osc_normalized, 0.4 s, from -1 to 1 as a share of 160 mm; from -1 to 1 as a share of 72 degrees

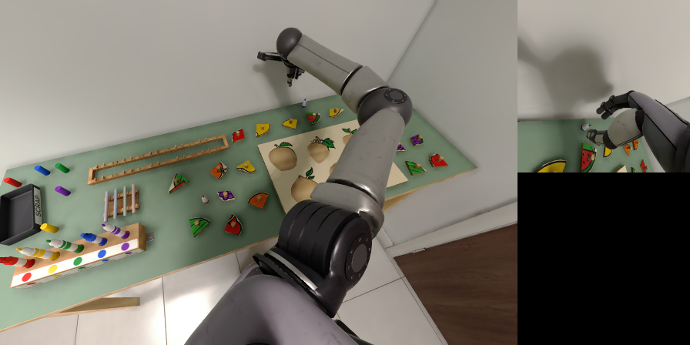R 436 -619 153, 1 -9 -100, 25 -96 9, 29, tips 13 19 104, 20 60 105, 5 60 105, -8 34 55. Base. Head -48 58. Camera 95 -54 580, 35 -39 -85, -75 -66 0

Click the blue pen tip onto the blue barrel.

[-0.145, -0.309, -0.351, 0.004, -0.005, -0.117, 0.29, 0.000, 0.000, 0.000, 0.000, 0.000, 0.000, 0.000, 0.000, 0.000, 0.000, 0.000, 0.000, 0.000, 0.000, 0.000, 0.000, 0.000]
